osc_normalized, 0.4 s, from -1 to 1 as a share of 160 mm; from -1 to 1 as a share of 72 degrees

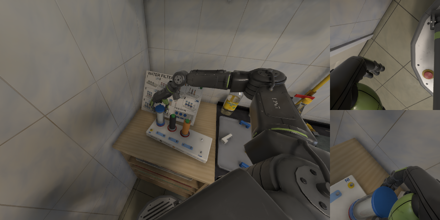R 521 -201 995, 0 -2 -100, 50 86 -1, 49, tips 15 15 124, 24 79 125, 6 79 125, -10 40 62, -21 40 56. L 28 257 487, -76 -24 -61, -39 -59 71, 96, tips 15 12 123, 21 -106 124, 4 -106 125, -13 -107 122, -28 -104 102. Base. Head -25 45. Camera 96 -35 1446, 64 -30 -71, -42 -91 0

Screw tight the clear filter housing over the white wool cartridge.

[-0.002, 0.005, -0.001, 0.002, -0.001, -0.397, 0.29, -0.007, 0.002, -0.001, 0.000, 0.000, 0.000, 0.000, 0.000, 0.000, 0.001, 0.002, -0.020, 0.003, 0.008, -0.013, 0.000, 0.000, 0.000, 0.000, 0.000, 0.000, -1.00, 0.000, 0.000, 0.000, 0.000, 0.000, 0.000, 0.000, 0.000, 0.000, 0.000, 0.000, 0.000, 0.000, 0.000, 0.000, 0.000, 0.000, 0.000, 0.000, 0.000]
